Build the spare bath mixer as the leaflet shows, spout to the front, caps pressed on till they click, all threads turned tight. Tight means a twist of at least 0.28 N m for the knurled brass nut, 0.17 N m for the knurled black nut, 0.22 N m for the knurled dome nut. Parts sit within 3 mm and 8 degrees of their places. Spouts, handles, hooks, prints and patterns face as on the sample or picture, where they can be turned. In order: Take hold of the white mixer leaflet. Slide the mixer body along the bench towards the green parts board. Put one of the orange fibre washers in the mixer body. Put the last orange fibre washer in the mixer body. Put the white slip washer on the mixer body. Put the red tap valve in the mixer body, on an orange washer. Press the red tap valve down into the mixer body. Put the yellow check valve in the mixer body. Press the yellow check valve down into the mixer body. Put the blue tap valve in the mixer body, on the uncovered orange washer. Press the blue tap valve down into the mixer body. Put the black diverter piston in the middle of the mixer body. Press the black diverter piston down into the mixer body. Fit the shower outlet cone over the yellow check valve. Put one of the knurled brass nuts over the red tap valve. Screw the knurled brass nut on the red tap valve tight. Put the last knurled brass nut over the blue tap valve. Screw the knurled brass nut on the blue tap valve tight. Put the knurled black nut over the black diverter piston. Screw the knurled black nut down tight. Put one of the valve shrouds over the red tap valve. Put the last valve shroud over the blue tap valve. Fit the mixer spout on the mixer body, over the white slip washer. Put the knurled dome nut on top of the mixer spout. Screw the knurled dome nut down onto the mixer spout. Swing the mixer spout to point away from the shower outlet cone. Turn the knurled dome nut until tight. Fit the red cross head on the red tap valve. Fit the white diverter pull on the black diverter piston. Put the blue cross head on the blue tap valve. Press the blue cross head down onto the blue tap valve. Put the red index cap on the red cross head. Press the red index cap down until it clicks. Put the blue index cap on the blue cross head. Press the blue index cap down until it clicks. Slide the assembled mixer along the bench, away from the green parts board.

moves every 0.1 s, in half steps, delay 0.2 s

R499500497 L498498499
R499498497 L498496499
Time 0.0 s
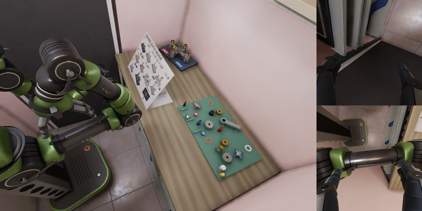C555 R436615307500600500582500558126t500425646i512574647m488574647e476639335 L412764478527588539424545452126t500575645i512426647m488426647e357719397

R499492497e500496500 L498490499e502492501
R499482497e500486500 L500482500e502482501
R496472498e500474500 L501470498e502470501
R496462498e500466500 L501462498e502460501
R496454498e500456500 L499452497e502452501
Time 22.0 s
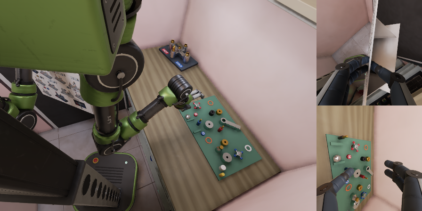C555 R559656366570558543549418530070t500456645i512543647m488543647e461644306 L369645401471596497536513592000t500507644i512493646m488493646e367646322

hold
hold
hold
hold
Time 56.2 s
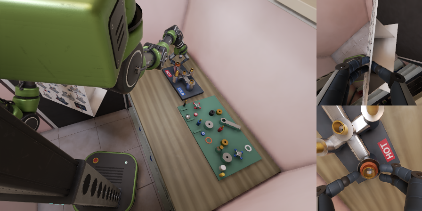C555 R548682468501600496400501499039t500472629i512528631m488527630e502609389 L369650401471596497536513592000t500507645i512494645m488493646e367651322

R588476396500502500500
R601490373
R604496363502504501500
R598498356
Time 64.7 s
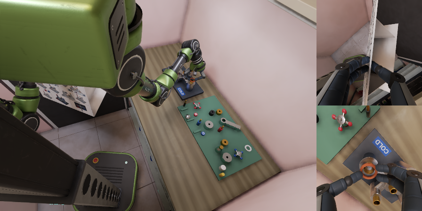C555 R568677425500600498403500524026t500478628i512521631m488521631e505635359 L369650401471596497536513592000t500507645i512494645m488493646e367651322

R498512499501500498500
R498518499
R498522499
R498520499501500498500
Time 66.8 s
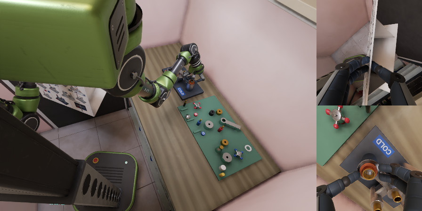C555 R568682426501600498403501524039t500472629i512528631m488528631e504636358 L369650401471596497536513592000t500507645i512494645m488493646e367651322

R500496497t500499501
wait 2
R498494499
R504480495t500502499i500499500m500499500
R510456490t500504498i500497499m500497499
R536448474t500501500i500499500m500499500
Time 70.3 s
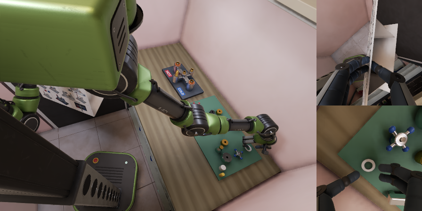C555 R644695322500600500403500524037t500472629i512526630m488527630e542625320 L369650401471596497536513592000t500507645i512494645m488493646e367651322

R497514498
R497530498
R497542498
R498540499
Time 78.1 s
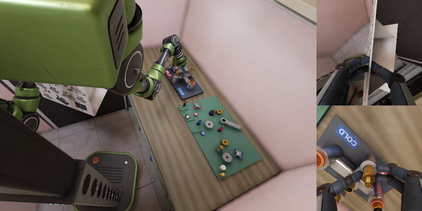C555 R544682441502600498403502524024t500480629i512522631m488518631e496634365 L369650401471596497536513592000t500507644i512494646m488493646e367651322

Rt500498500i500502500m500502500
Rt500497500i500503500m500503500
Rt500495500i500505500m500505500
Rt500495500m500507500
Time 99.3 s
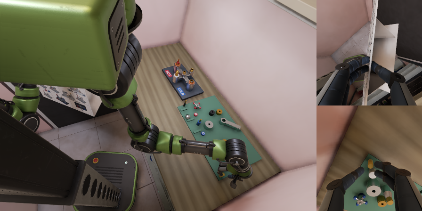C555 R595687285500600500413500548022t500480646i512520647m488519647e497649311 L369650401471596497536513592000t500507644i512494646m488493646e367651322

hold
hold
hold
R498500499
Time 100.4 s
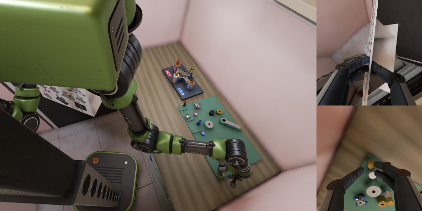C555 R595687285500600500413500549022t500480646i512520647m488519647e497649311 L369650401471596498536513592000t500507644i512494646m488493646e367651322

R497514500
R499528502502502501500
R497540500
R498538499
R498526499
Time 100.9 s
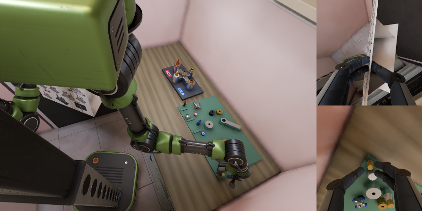C555 R595691285500600501413499549022t500480646i512520647m488519647e497649311 L369650401471596497536513592000t500507644i512494646m488493646e367651322

hold
hold
hold
Rt500505500i500495500m500496500
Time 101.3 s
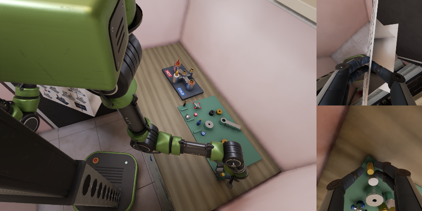C555 R595694285500600501413499549022t500480646i512520647m488519647e496649311 L369650401471596498536513592000t500507644i512494646m488493646e367651322

Rt500506500i500494500m500495500
Rt500506500i500494500m500495500
Rt500506500i500494500m500495500
Rt500506500i500494500m500495500
Rt500501500i500499500m500495500
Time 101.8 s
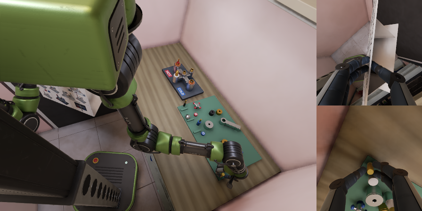C555 R595694285500600501413499549012t500485646i512514647m488515647e496649311 L369650401471596498536513592000t500507644i512494646m488493646e367651322

Rt500503499i500497499m500499500
Rt500507496i500494497m500497498
Rt500511495i500491496m500494497
Rt500509496i500492497
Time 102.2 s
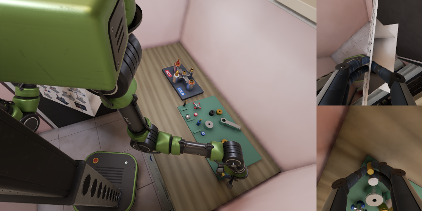C555 R595694285500600501413499549008t500487647i512512648m488511647e496649311 L369650401471596498536513592000t500507644i512494646m488493646e367651322

hold
hold
R499468502i500492497
R506442512500498500500t500509497
R527426549500496500500i500491497
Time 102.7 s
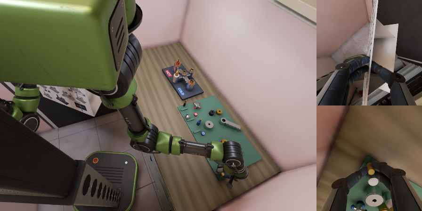C555 R595694285500600501413499549005t500489645i512512647m488511646e496649311 L369650401471596498536513592000t500507644i512494646m488493646e367651322

R545434592499494502500
R560446629499494502500t500509496m500493497
R562456650499492502500
R559460661502492501500i500490496
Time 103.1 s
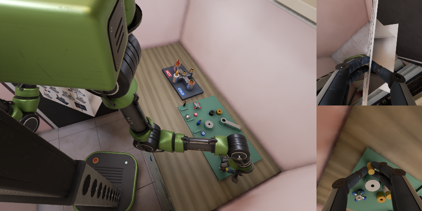C555 R599685291500600500412499548005t500490645i512512647m488511646e500648312 L369650401471596498536513592000t500507644i512494646m488493646e367651322

R550464667502492501500t500509496
R539466668502492501500
R529468671502492501500t500510496
R518470673502492501500m500493497
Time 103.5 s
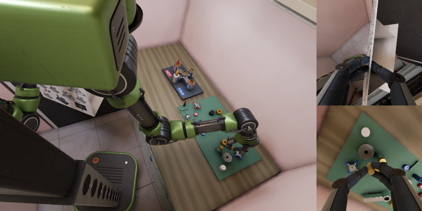C555 R609678317498600500410499544005t500490645i512512647m488511646e511645318 L369650401471596497536513592000t500507644i512494646m488493646e367651322

R511472673502492501500i500489496
R500474675500492503500
R493476675502492501500
R483478675502492501500
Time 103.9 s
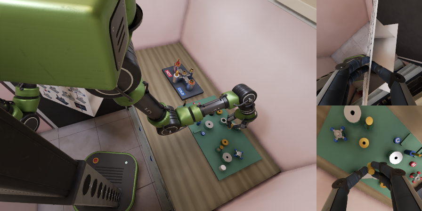C555 R613674347497600500408498540004t500490645i512512647m488511646e519640328 L369650401471596497536513592000t500507644i512494646m488493646e367651322

R474480673502492501500
R463482671502492501500
R454482669502492501500
R446484668500492500500
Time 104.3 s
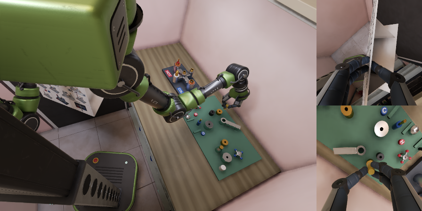C555 R611670376496600500407497536004t500490645i512512647m488511646e523634341 L369650401471596497536513592000t500507644i512494646m488493646e367651322

R438486665499494502500
R429488663500494503500
R423488659502494501500
R413490654502492501500
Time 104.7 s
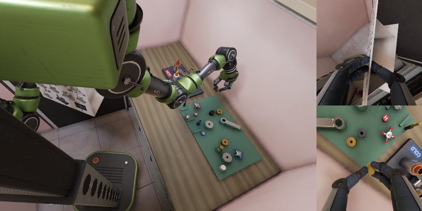C555 R603668404496600499405496531004t500490645i512512647m488511646e524628355 L369650401471596497536513592000t500507644i512494646m488493646e367651322

R407490650502492501500
R402492643502492501500
R401494633502494501500
R414502608
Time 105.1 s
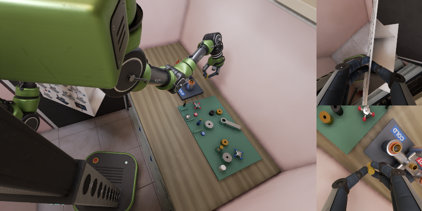C555 R588667434495600499404495527004t500490645i512512647m488511646e520617373 L369650401471596497536513592000t500507644i512494646m488493646e367651322

R434508578500496500500
R460508542
hold
R493498503502500501500
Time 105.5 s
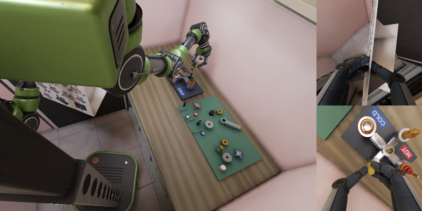C555 R576667451494600499403495525004t500490645i512512647m488511646e517611381 L369650401471596497536513592000t500507644i512494646m488493646e367651322

hold
hold
hold
hold
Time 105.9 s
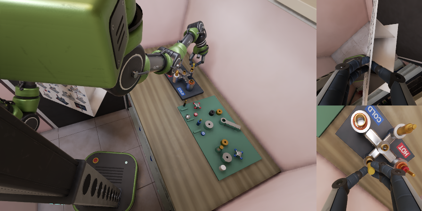C555 R573668454494600499403494524004t500490645i512512647m488511646e516609383 L369650401471596498536513592000t500507644i512494646m488493646e367651322

hold
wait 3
R499506494
R499514494
R499522492
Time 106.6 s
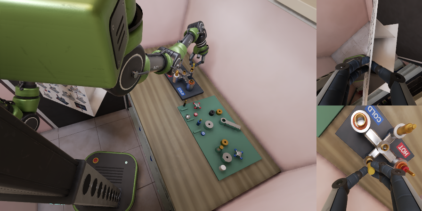C555 R573668454494600499403494524004t500490645i512512647m488511646e516609383 L369650401471596498536513592000t500507644i512494646m488493646e367651322

R499522494
hold
R498506496
hold
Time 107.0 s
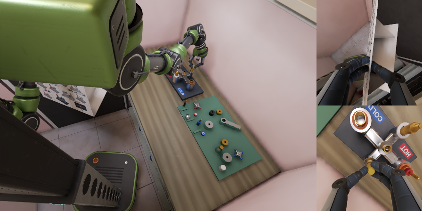C555 R574672453494600499403494524004t500490645i512512647m488511646e516609383 L369650401471596497536513592000t500507644i512494646m488493646e367651322

Ri500488495
hold
hold
R497506498
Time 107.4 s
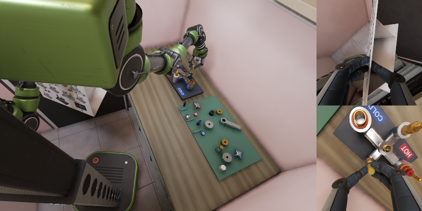C555 R574672453494600499403494524004t500490645i512511647m488511646e516609383 L369650401471596497536513592000t500507644i512494646m488493646e367651322

R497516498
R497522498
R497524498t500507497i500491496m500495498
R498518496t500502499i500497499m500498499
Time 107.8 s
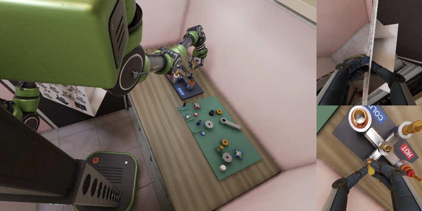C555 R573674453494600499403494524004t500490645i512511647m488511646e516609383 L369650401471596498536513592000t500507644i512494646m488493646e367651322

Rt500499500i500501500m500501500
Rt500498500i500503501m500503501
Rt500498500i500504501m500504501
Rt500497500i500506501m500506501
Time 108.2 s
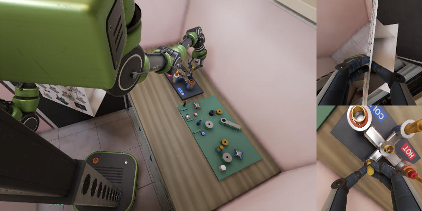C555 R573675453494600499403494524006t500487646i512511646m488511645e517608383 L369650401471596498536513592000t500507644i512494646m488493646e367651322

Rt500495500i500507501m500508501
Rt500497500m500509502
Ri500507502m500510502
Ri500507503m500510503
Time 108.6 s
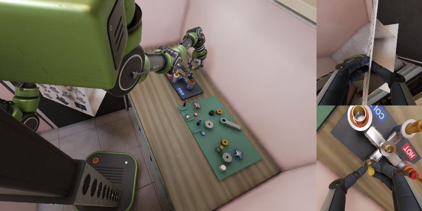C555 R574676453494600499403494524013t500483646i512513645m488513645e517608383 L369650401471596498536513592000t500507644i512494646m488493646e367651322

R495502496i500507503m500510503
R494484498501500496500i500508503
R496462499501500491500m500499501
R496442499503500490500i500504502m500494500
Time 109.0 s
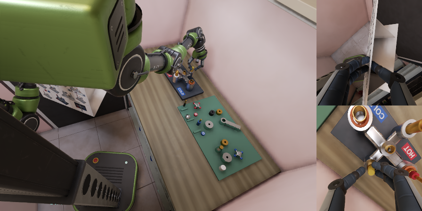C555 R574676453494600499403494524018t500483646i512514645m488522647e517608383 L369650401471596498536513592000t500507644i512494646m488493646e367651322

R492438497501500491500i500498499m500494499
R474454501500500493500i500496499
R458476507
R461492509
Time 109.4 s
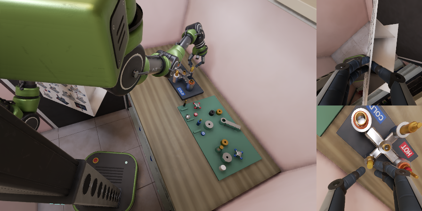C555 R573668453499600500403499524019t500483646i512519647m488518647e514612382 L369650401471596497536513592000t500507644i512494646m488493646e367651322

R478502504
R491512499
R498522496
R498528496
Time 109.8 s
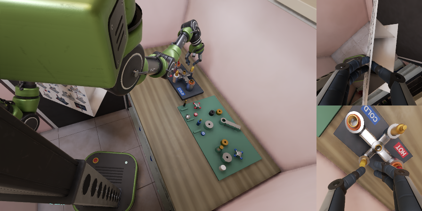C555 R568667455501600500403501524017t500483646i512517647m488517647e511614382 L369650401471596497536513592000t500507644i512494646m488493646e367651322

R498530496
R497530498
R497530498t500499500
R500522497
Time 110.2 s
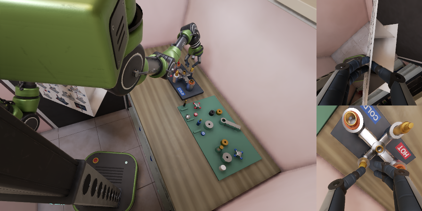C555 R568671454500600500403500524017t500483645i512517647m488517647e511614382 L369650401471596498536513592000t500507644i512494646m488493646e367651322

hold
Rt500497502
Rt500496502
R497514498t500495502
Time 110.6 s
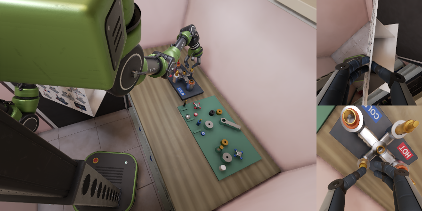C555 R568673454501600500403501524015t500485644i512517647m488517647e511614382 L369650401471596498536513592000t500507644i512494646m488493646e367651322

hold
R497518498t500494503
R498524496t500494503
R498526496t500493503
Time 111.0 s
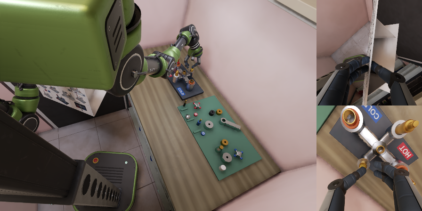C555 R568673455502600500403502524015t500485644i512517647m488517647e511614382 L369650401471596498536513592000t500507644i512494646m488493646e367651322

hold
Rt500492504
hold
Rt500491504
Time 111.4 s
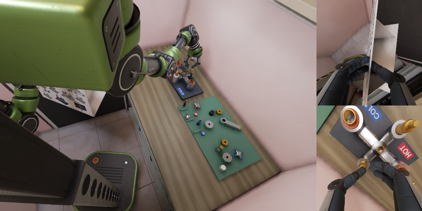C555 R568673455502600500403502524016t500485644i512517647m488517647e511613382 L368650401471596498536513592000t500507644i512494646m488493646e367651322

hold
R500528497
R500532497t500490504
R500538497
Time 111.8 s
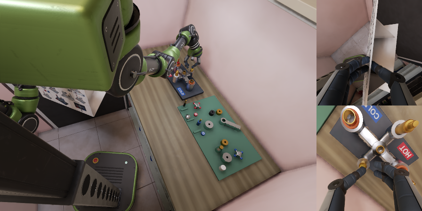C555 R568673455502600500403502524016t500484645i512517647m488517647e511613382 L368650401471596498536513592000t500507644i512494646m488493646e367651322

hold
Rt500489505
hold
Rt500488505
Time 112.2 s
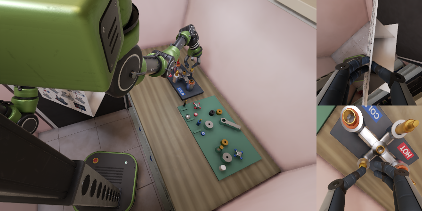C555 R568673455503600500403503524016t500484644i512517647m488517647e511613383 L368650400472596498536513592000t500507644i512494646m488493646e367651322

R500540497
Rt500487505
hold
R501524496t500486505
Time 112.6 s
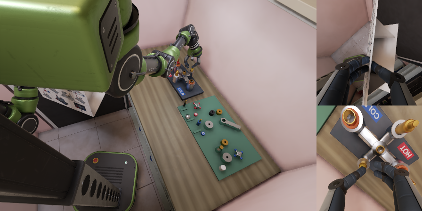C555 R568673455503600500403503524016t500484645i512517647m488517647e511613383 L368650400472596498536513592000t500507644i512494646m488493646e367651322

R502494494
R513476472501504506500t500481504i500504500m500504500 Li500523486m500523487
R530470435501510506500t500482502
R543468396502516504500t500494499
